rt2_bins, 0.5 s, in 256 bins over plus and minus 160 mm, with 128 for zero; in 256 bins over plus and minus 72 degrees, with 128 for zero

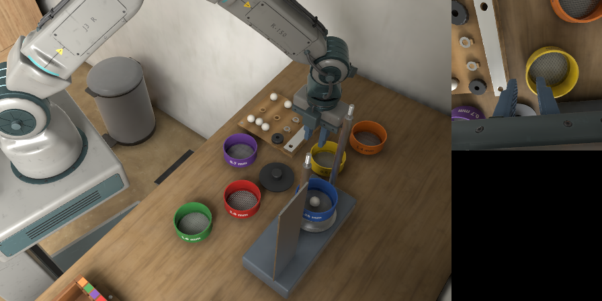R 555 -311 69, 0 0 -100, 22 -98 0, 25. Base. Camera 58 -698 822, 33 51 -79, 80 -60 -5

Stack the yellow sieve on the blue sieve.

0 128 128 99 128 128 128 196 128 128 128
